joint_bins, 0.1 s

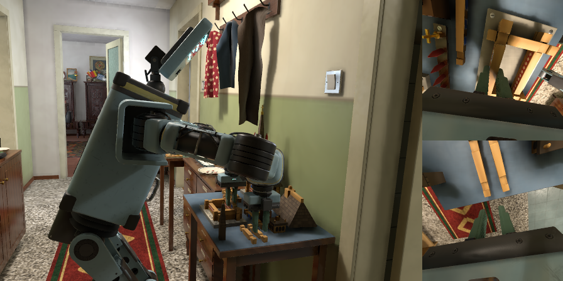R joints 109 58 -106 119 -102 74 -27, 414 -268 69, 0 0 -100, 100 0 0, 25. L joints 97 15 -94 101 -106 86 -2, 410 3 61, 0 0 -100, -100 0 0, 14. Torso joints 437. Base. Camera -41 -1168 517, 29 94 -16, 96 -29 3

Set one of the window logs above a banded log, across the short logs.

128 128 128 128 128 128 128 57 128 128 128 128 128 128 128 58 128 128 128 128
